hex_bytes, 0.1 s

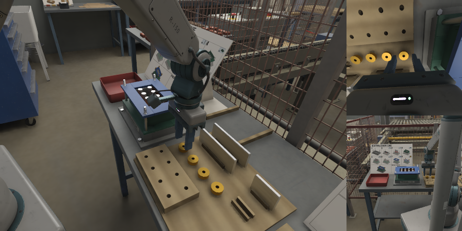R 42 387 436, -1 100 0, -47 0 88, 42. Base. Camera 427, 2 57 82, 100 -3 0

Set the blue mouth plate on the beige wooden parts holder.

8178636ED8008008009E5800800800
